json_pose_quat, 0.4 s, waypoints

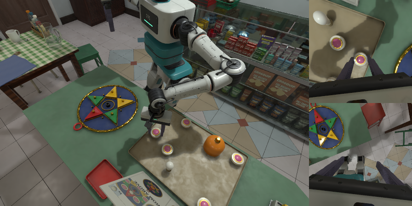R 332 -138 321, 0 0 -100, -17 -99 0, 128. L 370 484 37, 0 0 -100, 74 -68 0, 52. Base. Camera 569 815 731, -32 -55 -77, -87 49 1
{"right": {"position": [0.332, -0.138, 0.321], "rotation": [0.001, -0.997, 0.083, 0.000], "gripper": 0.128}, "left": {"position": [0.370, 0.484, 0.037], "rotation": [0.000, 0.916, 0.402, 0.000], "gripper": 0.052}, "base": [0.000, 0.000, 0.000]}

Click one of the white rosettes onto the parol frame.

{"left": {"position": [0.370, 0.484, 0.058], "rotation": [0.001, 0.916, 0.402, 0.000], "gripper": 0.042}}
